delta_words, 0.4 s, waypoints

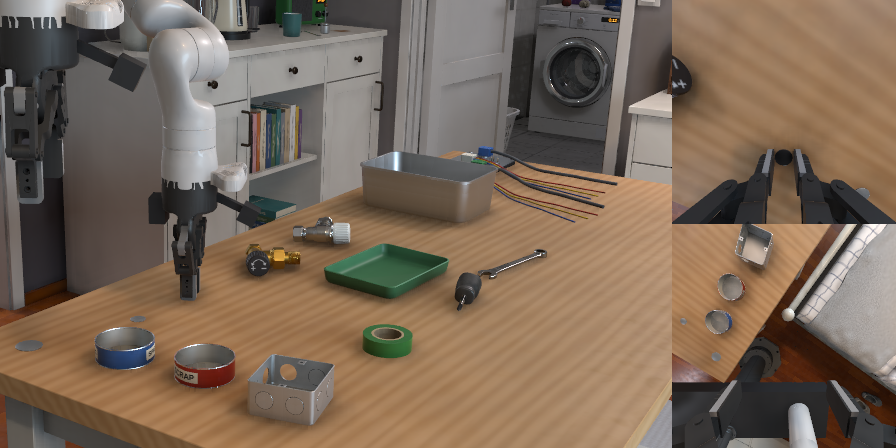R -262 231 891, 0 100 0, 7 0 -100, 85. L -184 476 1303, 0 100 0, -4 0 -100, 21. Camera 501, 1 29 96, 100 -4 0

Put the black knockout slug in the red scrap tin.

R right 0 L down 1 ccw 1 close 5
